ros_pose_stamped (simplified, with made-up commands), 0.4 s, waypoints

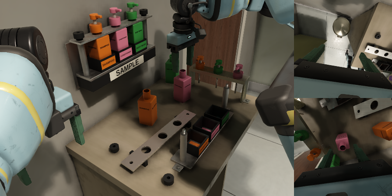R 553 -217 941, 0 -1 -100, 16 99 -1, 64. L 518 322 978, 0 0 -100, 0 -100 0, 110. Base. Camera 162 465 1309, 54 -65 -54, -79 -61 -6
right_pose: {position: {x: 0.5535, y: -0.2173, z: 0.9413}, orientation: {x: 0.082, y: 0.997, z: -0.003, w: 0.000}}
right_gripper: {position: 0.0636}
left_pose: {position: {x: 0.5175, y: 0.3218, z: 0.9782}, orientation: {x: -1.000, y: 0.000, z: 0.000, w: 0.000}}
left_gripper: {position: 0.1100}
base: {forward: 0.0000, left: 0.0000, turn_left: 0.000}

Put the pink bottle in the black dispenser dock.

right_pose: {position: {x: 0.5544, y: -0.2186, z: 0.8835}, orientation: {x: 0.086, y: 0.996, z: 0.002, w: -0.002}}
right_gripper: {position: 0.0642}
left_pose: {position: {x: 0.5175, y: 0.3217, z: 0.9783}, orientation: {x: -1.000, y: 0.000, z: 0.000, w: 0.000}}
base: {forward: -0.0001, left: -0.0002, turn_left: 0.000}
